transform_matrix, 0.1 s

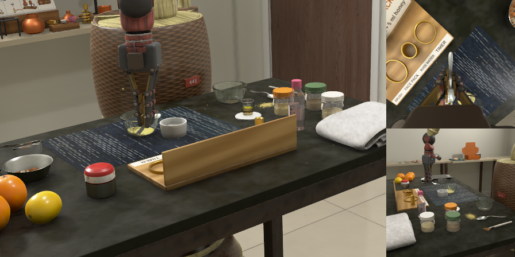R 482 -409 86, 4 -5 -100, -82 -57 0, 7. Camera 1656 -1291 540, -71 63 -32, 68 73 -6
matrix: 0.571 -0.820 0.038 0.482 -0.818 -0.573 -0.048 -0.409 0.061 -0.004 -0.998 0.086; gripper: 0.007

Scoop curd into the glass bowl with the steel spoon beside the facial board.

matrix: 0.491 -0.871 0.021 0.500 -0.871 -0.491 -0.025 -0.414 0.032 -0.006 -0.999 0.058; gripper: 0.000
